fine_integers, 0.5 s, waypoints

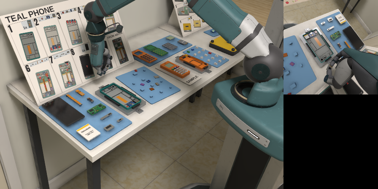R 328 -496 889, -55 -26 -80, 66 46 -60, 6, tips 17 31 107, 18 60 108, 6 44 64. Base. Camera 746 467 1507, -43 -70 -58, -87 48 7
32756,-49552,88875,-12751,-23440,7298,580,1731,3143,10681,1795,6018,10848,637,4429,6436,0,0,0

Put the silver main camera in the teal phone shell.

32532,-48686,88321,-8061,-25572,6528,0,1627,3373,10530,1888,5460,10559,639,4438,6437,0,0,0
